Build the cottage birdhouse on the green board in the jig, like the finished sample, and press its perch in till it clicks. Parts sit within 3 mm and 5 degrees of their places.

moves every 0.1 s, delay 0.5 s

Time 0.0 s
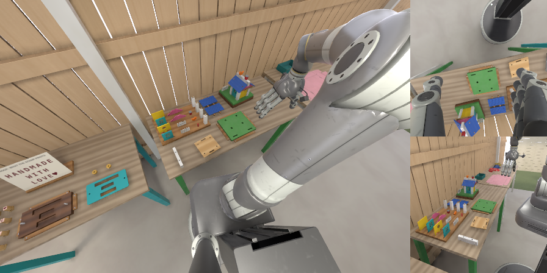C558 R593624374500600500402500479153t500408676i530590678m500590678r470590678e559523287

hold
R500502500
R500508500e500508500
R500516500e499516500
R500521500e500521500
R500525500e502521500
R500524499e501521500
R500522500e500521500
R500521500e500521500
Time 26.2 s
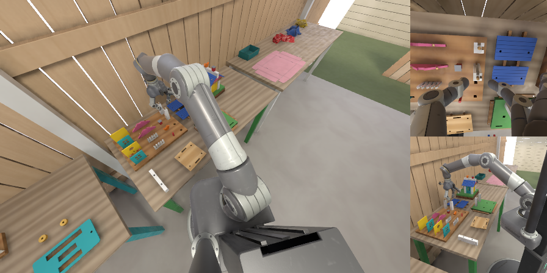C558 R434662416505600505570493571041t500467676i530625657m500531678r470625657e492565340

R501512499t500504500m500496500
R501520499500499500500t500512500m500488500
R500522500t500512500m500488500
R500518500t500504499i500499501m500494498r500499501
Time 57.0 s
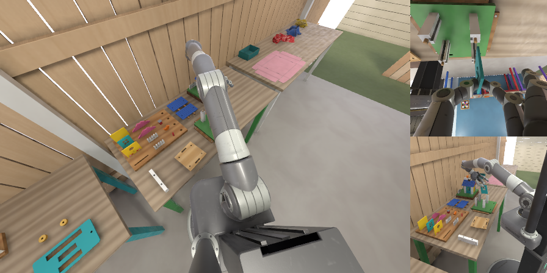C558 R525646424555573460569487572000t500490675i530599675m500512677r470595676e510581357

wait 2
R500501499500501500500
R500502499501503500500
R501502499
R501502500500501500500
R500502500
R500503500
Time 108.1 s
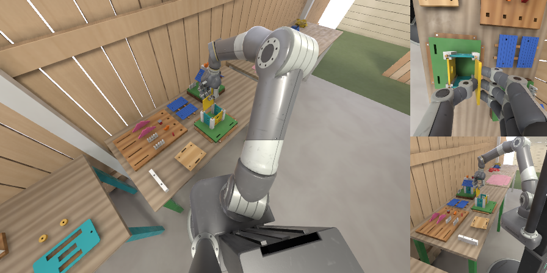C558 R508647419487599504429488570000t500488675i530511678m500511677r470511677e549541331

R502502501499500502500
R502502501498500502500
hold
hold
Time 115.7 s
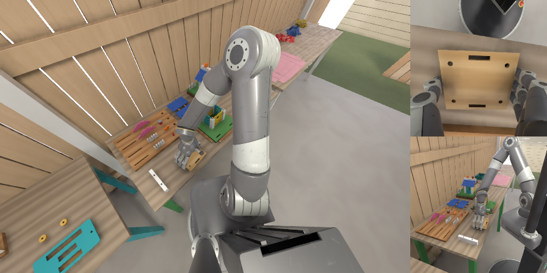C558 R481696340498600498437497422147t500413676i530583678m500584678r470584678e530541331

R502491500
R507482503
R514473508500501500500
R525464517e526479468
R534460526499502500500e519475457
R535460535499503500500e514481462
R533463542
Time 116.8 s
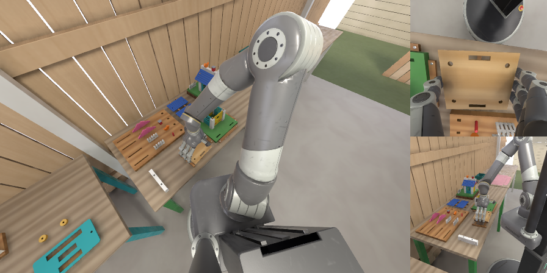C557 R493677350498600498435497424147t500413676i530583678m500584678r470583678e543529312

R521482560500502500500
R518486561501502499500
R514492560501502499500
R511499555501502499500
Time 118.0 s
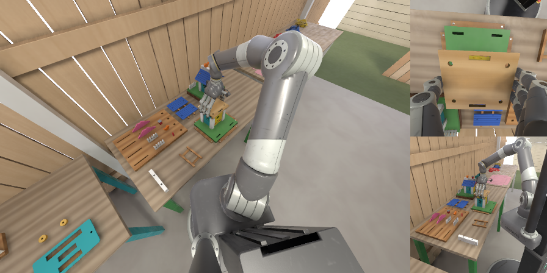C558 R517661412498600497430497429147t500413676i530583678m500584678r470583678e555546335

hold
R500504500500501500500
R500508500501501501500
R500509500t500505502i500495502r500497501
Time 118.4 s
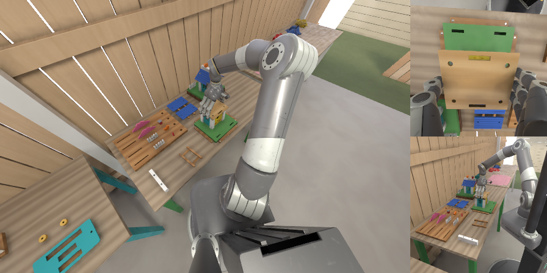C558 R517664412499600498430498429147t500413676i530583678m500584678r470583678e555546336

R501507500
R500506500
R500506500
R500505500
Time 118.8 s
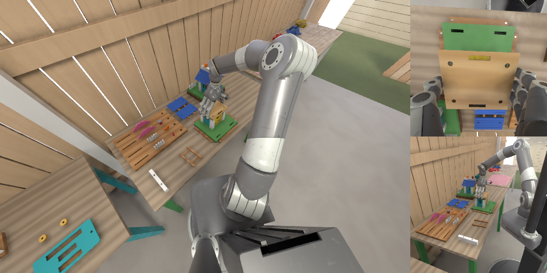C558 R517665412498600499429498429147t500413676i530583678m500584678r470583678e555547336

R500503500
hold
hold
Rt500503501i500498500m500499500r500499500
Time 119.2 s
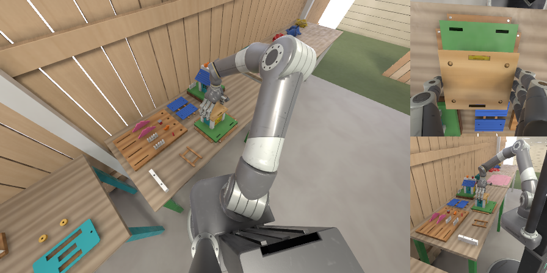C558 R517669412498600499429498429148t500413676i530582679m500583678r470583678e555548337

Rt500501500i500500501m500500501r500499500
Rt500498500i500501500m500502500r500502500
Rt500497500i500502500m500503500r500503500
Rt500496500i500504500m500504500r500504500
Ri500504500m500504500r500504500
Ri500504500m500503500r500503500
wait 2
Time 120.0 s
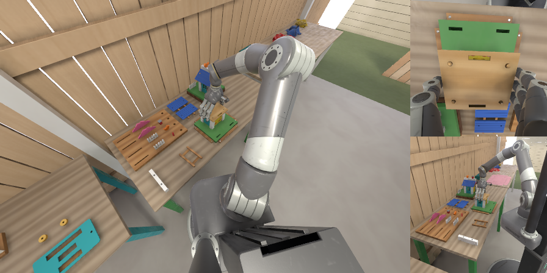C558 R517669413498600499429498429152t500410676i530584679m500585678r470586678e555548337

R500499500
R500495500
R500489500
R496482498500502500500t500509500i500492500m500492500r500490501
R488478497500505500500t500512500i500489500m500488500r500487501
R475479494500509500500t500511500i500490499m500489500r500488500
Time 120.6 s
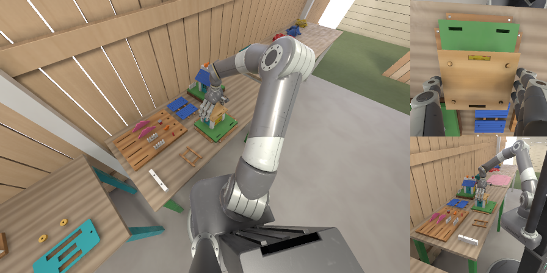C558 R517669412498600499429498429153t500407676i530590678m500590678r470590678e555548337

R461484490500515500500t500509499i500490499m500489499r500490499
R451490487500519500500t500507499i500490499m500489499r500490499
R446496486500521501500t500507500i500489500m500489500r500489500
R445500487501521501500t500507500i500488500m500488500r500488500e476499501
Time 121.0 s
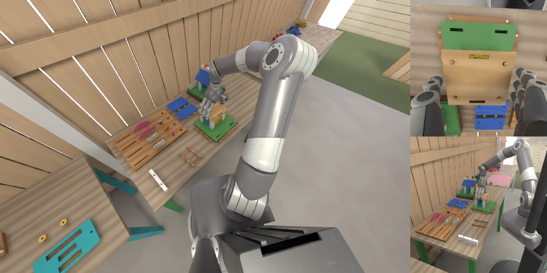C558 R515663412498600499428498431149t500413677i530585679m500585679r470584679e554545334

R446502487501521501500t500507500i500488500m500487500r500487500
R446503486500521502500t500508500i500488500m500488500r500488500
R446504486500521502500t500509500i500488500m500488500r500488500
R446506486501521502500t500510500i500488500m500488500r500488500
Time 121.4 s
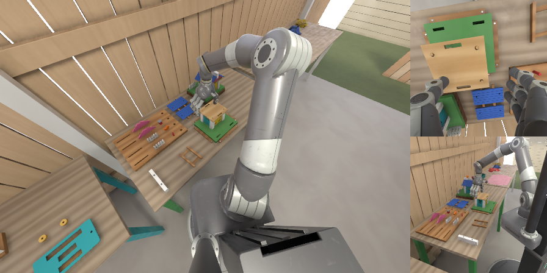C558 R501658408498600500415498447125t500423676i530572678m500571678r470571678e546542333

R446507487501521502500t500510500i500488500m500488500r500488500
R446507486500521502500t500511499i500488500m500488500r500488500
R447508486500521502500t500511499i500488500m500488500r500488500
R446509487501521502500t500511500i500488500m500488500r500488500
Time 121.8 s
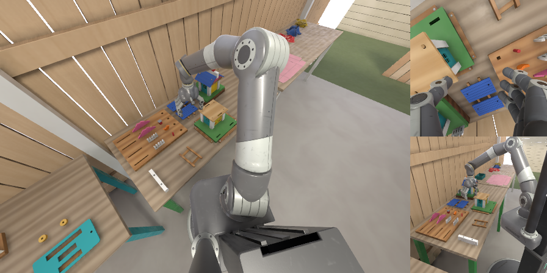C558 R473658401496600502402497481100t500432676i530556678m500555678r470555678e531543334

R446510486501521503500t500512500i500488500m500488500r500488500
R447511487500520503500t500512500i500488500m500488500r500488500
R448513487500520503500t500512500i500495500m500495500r500495500
R448515487500520503500t500512500i500495500m500495500r500496500
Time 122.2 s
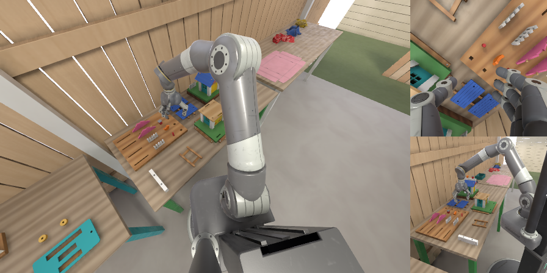C558 R449661395495600504401495514074t500443676i530542678m500541678r470540678e516546334

R450516487500519502500t500512500i500496500r500498500
R459517489501516502500t500512500
R472518493501512502500t500502500m500498500r500498500
R484515496500507502500t500510497i500493498m500494498r500493498
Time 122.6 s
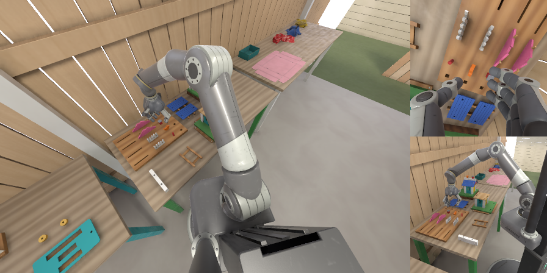C558 R426666389494600505411492544047t500456676i530528678m500526678r470526678e499553334

R494511499t500502500i500499500m500499500r500499500
R500508500t500511497i500496499m500496499r500496499
R501505500t500500501i500503501m500503501r500503501
Rt500504500i500499500m500499500r500499500
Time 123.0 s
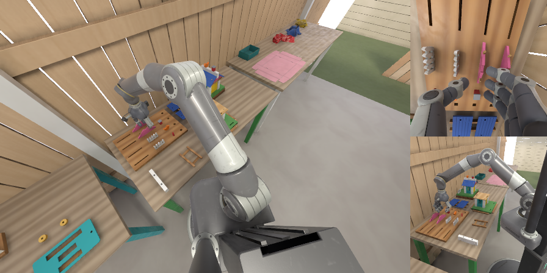C558 R406674384493599507426490566031t500470676i530523678m500523678r470524678e486562332

R501501500t500498502i500503501m500503501r500503501
hold
hold
hold
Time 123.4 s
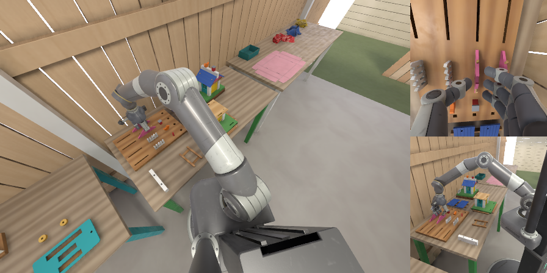C558 R403679383492599507429489569021t500476674i530520677m500520677r470520677e484564333

R500505500
R501512500t500505500i500495500m500495500r500495500
R501519500e499509506
R500522499t500506500i500494500m500494500r500494500e498510506
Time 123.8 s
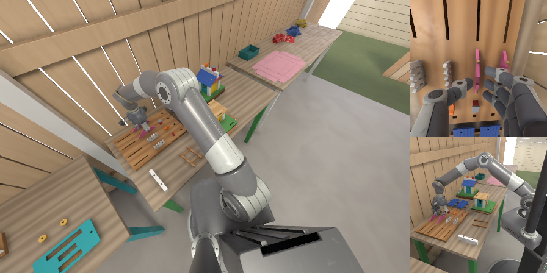C558 R403679383492599507429489569024t500475676i530522678m500522678r470522678e484564333

R500517500t500506500i500494500m500494500r500494500e497508504
R500511500t500505500i500494500m500495500r500494500e498505502
Rt500506500i500494500m500494500r500494500e500502501
R501501500t500505500i500494500m500494500r500494500
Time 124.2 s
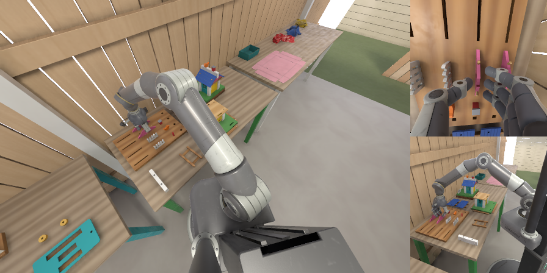C558 R403684383492599507429489569019t500478676i530519678m500519678r470519678e483567335

Rt500501500i500499500m500494500r500499500
Rt500506497i500496498m500497498r500496498
R501499500t500518492i500491496m500492496r500491496
R501493500t500527485i500486493m500487493r500486493
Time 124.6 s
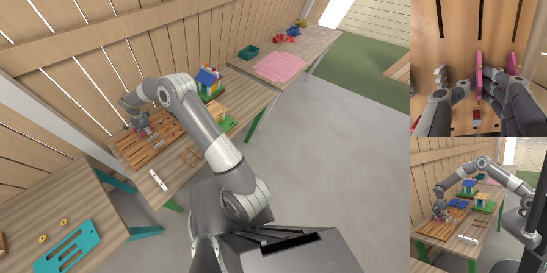C558 R403690383492599507429489569007t500484676i530513679m500513678r470513679e482570336

R502484500t500529484i500485493m500485493r500485493
R511471502i500484493r500484493
R523463503m500485493
R538462505
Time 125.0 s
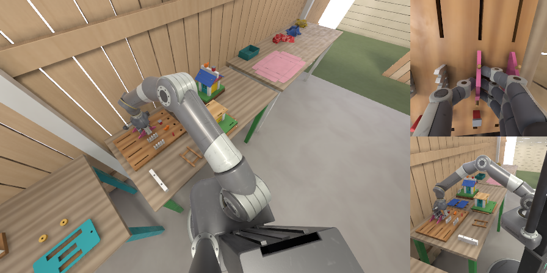C558 R404690383492599507429489569004t500485676i530511678m500511678r470511678e483569336

R549466507
R554472508
R557476509
R559479509
